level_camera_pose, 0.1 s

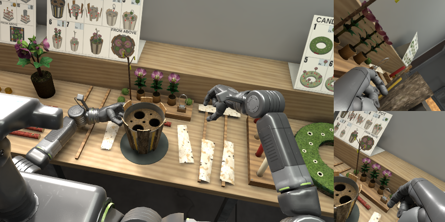R 166 620 593, -38 92 11, -11 -16 98, 26, tips 15 18 124, 15 76 125, 6 43 74, -10 40 66, -21 39 60. L -92 819 726, 81 -10 -58, -58 1 -81, 22, tips 16 -21 107, 17 -71 107, 7 -45 64, -10 -43 57, -22 -42 52. Base. Camera 1796, 4 73 68, 100 -6 0
R541655398462592511489484598026t500500500i500500500m500500500r500500500l500500500 L477705432581490442442501419022t500500500i500500500m500500500r500500500l500500500 B500500500

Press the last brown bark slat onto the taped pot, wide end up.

R542655398462592511489484598026r500500499 L477705432581490442442501419029t499506500i500494500m500501502r500500501l501500500
